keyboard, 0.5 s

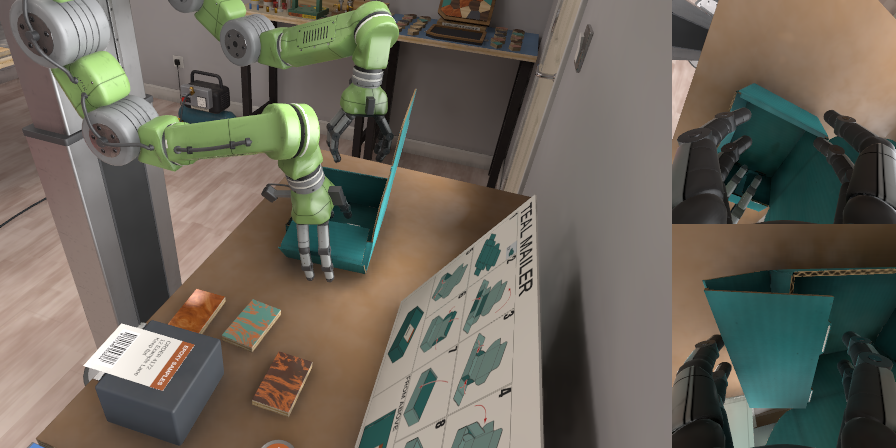R 23 537 700, 29 94 18, 22 -25 94, 126, tips 18 -74 146, 18 73 147, -18 73 146, -18 -74 147. L 76 466 928, -3 100 -3, 97 4 22, 81, tips 18 52 147, 18 -45 147, -18 -47 147, -18 45 147. Base. Camera 593, 4 58 82, 100 -6 0

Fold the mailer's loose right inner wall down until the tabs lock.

R> a3 r6 s5 i11 q2 j6 L> a11 f35 s45 i2 e15 l2 x31 thumb 0 -13 0 index 0 10 0 middle 0 11 0 ring 0 -10 0
